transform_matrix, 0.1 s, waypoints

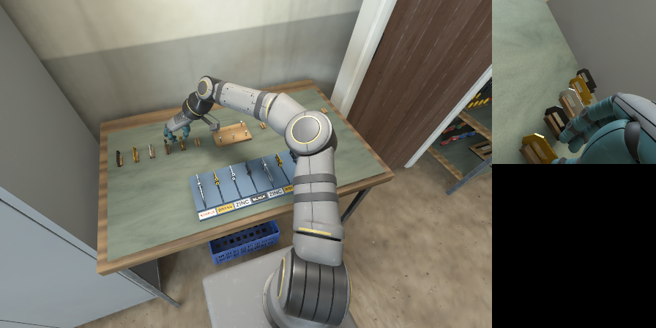R 599 161 56, 27 7 -96, -1 100 7, 16, tips 13 25 105, 20 53 105, 5 54 105. Base. Camera 11 134 623, 58 -20 -79, -32 -95 0
matrix: -0.963 -0.014 0.267 0.599 0.005 0.997 0.072 0.161 -0.268 0.071 -0.961 0.056; gripper: 0.016; thumb: 0.013 0.025 0.105; index: 0.020 0.053 0.105; middle: 0.005 0.054 0.105
base: 0.000 0.000 0.000

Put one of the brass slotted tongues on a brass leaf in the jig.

matrix: -0.964 -0.017 0.266 0.598 0.003 0.997 0.075 0.161 -0.267 0.073 -0.961 0.043; gripper: 0.006; thumb: 0.013 0.032 0.105; index: 0.020 0.048 0.105; middle: 0.005 0.048 0.105
